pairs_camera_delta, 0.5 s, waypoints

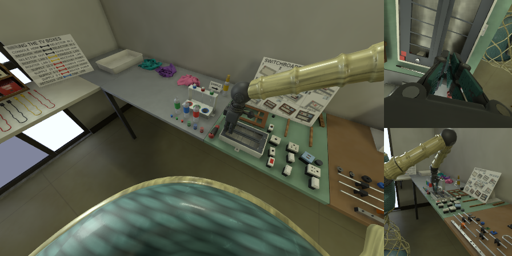R 200 5 690, 0 63 78, -54 65 -53, 7. Base. Camera 602, 0 -63 -77

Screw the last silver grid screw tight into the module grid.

position x=+1 y=+6 z=+6 grip=-7 | base forward=+0 left=+0 turn_left=+0.0
